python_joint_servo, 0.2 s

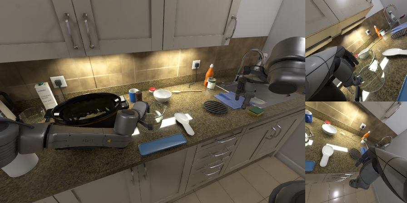R joints 74 128 -72 138 76 -65 71, 424 -550 1211, -1 0 -100, 83 -56 -1, 31, tips 13 18 134, 16 84 135, 6 47 80, -11 43 71. L joints 85 22 -95 96 7 -52 100, 666 -215 1059, 40 -28 -87, -71 50 -49, 44, tips 14 -22 134, 25 -81 135, 7 -82 135, -11 -82 131. Torso joints 777. Base. Camera 137 -38 1498, 78 -32 -53, -38 -92 0
right.servo_j([1.297, 2.242, -1.259, 2.414, 1.332, -1.126, 1.248])
right.gripper.move(0.031)
right.move_thumb(0.013, 0.018, 0.134)
right.move_index(0.016, 0.084, 0.135)
right.move_middle(0.006, 0.047, 0.080)
right.move_ring(-0.011, 0.043, 0.071)
left.servo_j([1.490, 0.382, -1.655, 1.669, 0.128, -0.902, 1.751])
left.gripper.move(0.044)
left.move_thumb(0.014, -0.022, 0.134)
left.move_index(0.025, -0.081, 0.135)
left.move_middle(0.007, -0.082, 0.135)
left.move_ring(-0.011, -0.082, 0.131)
torso.move(0.777)
base.move(0.000, 0.000, 0.000)

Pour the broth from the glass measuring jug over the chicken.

right.servo_j([1.299, 2.242, -1.256, 2.413, 1.336, -1.129, 1.245])
right.move_middle(0.007, 0.047, 0.079)
left.servo_j([1.453, 0.357, -1.674, 1.623, 0.072, -0.890, 1.778])
left.gripper.move(0.040)
left.move_thumb(0.013, -0.023, 0.134)
left.move_middle(0.007, -0.080, 0.135)
torso.move(0.776)
